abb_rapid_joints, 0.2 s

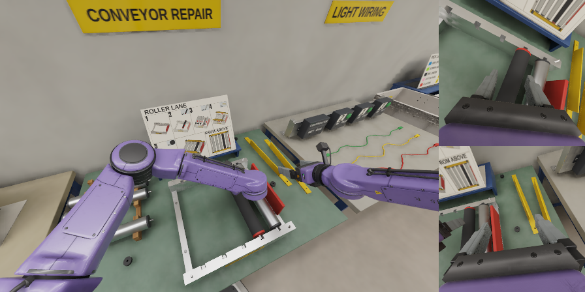R joints 168 45 -7 133 10 14 108, 513 -276 217, 72 26 -64, 34 -94 0, 94. L joints 97 1 69 94 28 108 103, 500 -37 124, 56 27 -78, 59 -79 15, 59. Torso joints 763. Base. Camera 133 3 684, 72 3 -69, 4 -100 0
T_ROB_R: MoveAbsJ [167.9,44.8,-6.9,133.0,10.3,13.6,107.8], vmax, fine, tool0;
T_ROB_R: g_MoveTo 94.0;
T_ROB_L: MoveAbsJ [97.1,0.6,69.3,94.2,27.5,107.8,103.1], vmax, fine, tool0;
T_ROB_L: g_MoveTo 59.0;
Set_torso [763.5];
Set_base [0.0,0.0,0.0];

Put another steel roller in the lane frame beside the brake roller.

T_ROB_R: MoveAbsJ [167.9,44.7,-6.9,133.0,10.4,13.7,107.9], vmax, fine, tool0;
T_ROB_L: MoveAbsJ [99.9,9.6,66.2,102.0,27.6,113.5,107.0], vmax, fine, tool0;
